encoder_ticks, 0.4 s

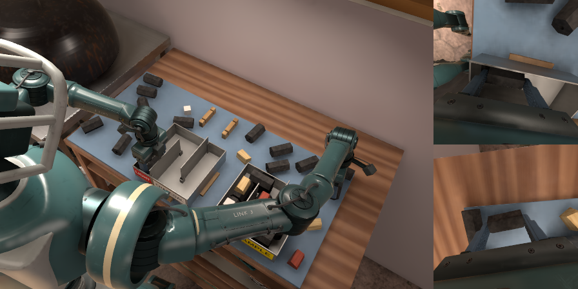R joints 66 57 -73 43 -109 77 -95, 490 -621 47, -3 -21 -98, -99 14 0, 70. L joints 80 6 -102 90 -101 77 -20, 393 -48 47, 0 0 -100, 96 -28 0, 76. Torso joints 460. Base. Camera -118 -409 944, 57 17 -80, 30 -95 1
2793,2699,1223,2535,811,2924,965,70,2954,2115,888,3071,903,2926,1823,76,460,0,0,2048

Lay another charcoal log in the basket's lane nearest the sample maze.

2831,2761,1229,2690,803,3004,1050,65,2974,2120,904,3087,920,2944,1828,76,460,0,0,2048
